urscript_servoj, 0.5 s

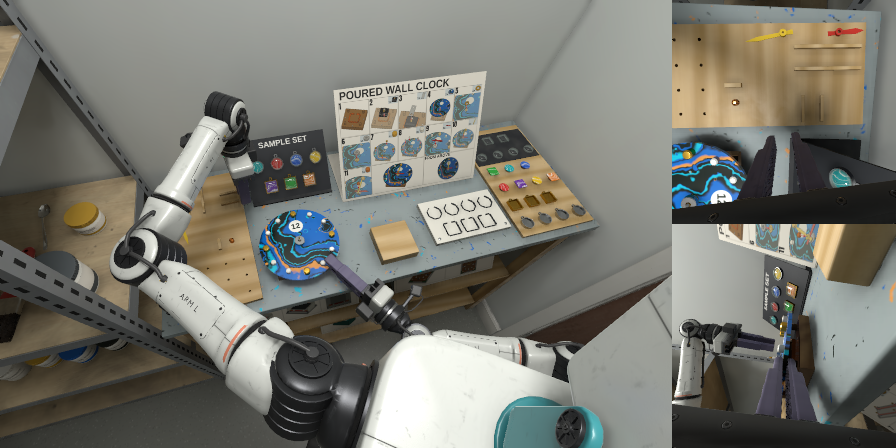R joints 48 0 -103 92 -55 -35 14, 336 309 42, 39 92 0, 0 0 -100, 6. L joints 57 77 -44 80 -103 104 -45, 411 583 83, -3 7 -100, 69 73 3, 24. Torso joints 346. Base. Camera 23 207 744, 51 16 -85, 36 -93 4
servoj([0.8358, -0.0027, -1.8039, 1.6120, -0.9637, -0.6059, 0.2530]) # right
rq_move(243) # right
servoj([0.9949, 1.3522, -0.7605, 1.4015, -1.8005, 1.8201, -0.7898]) # left
rq_move(208) # left
set_torso([0.346])
set_base([0.000, 0.000, 0.0000])

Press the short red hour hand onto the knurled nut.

servoj([0.8354, -0.0035, -1.8042, 1.6106, -0.9654, -0.6063, 0.2529]) # right
rq_move(255) # right
servoj([1.1328, 1.2795, -0.8019, 0.8749, -2.0428, 1.7359, -1.5669]) # left
set_base([0.000, 0.000, 0.0001])
